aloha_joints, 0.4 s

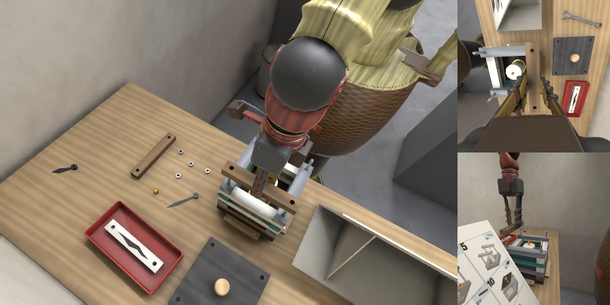R joints -1 10 35 95 0 40 -95, 556 6 220, -1 0 -100, 99 10 -1, 27. Torso joints 361. Base. Camera 813 66 695, -48 -27 -83, -60 80 8
[-0.009, 0.171, 0.612, 1.665, 0.001, 0.694, -1.664, 0.21, 0.361, 0.000, 0.000, 0.000]

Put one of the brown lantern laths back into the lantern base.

[-0.010, 0.175, 0.616, 1.665, 0.001, 0.685, -1.662, 0.00, 0.361, 0.000, 0.000, 0.000]
